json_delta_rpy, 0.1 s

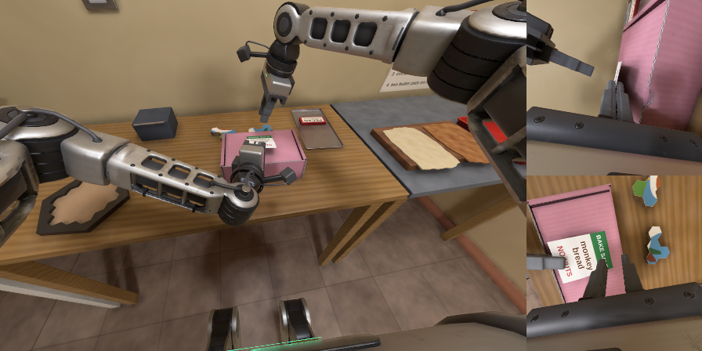R 581 -59 952, 12 26 -96, 99 3 14, 23. L 488 -43 909, 94 -29 -17, -16 5 -99, 0. Base. Head -6 48. Camera 119 -8 1209, 66 -7 -74, -11 -99 0

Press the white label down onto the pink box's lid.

{"right": {"position": {"x": -0.5, "y": 3.2, "z": -10.1}, "rotation": {"roll": 0.0, "pitch": 0.0, "yaw": -0.2}}, "left": {"position": {"x": -0.3, "y": -0.3, "z": -0.9}}}
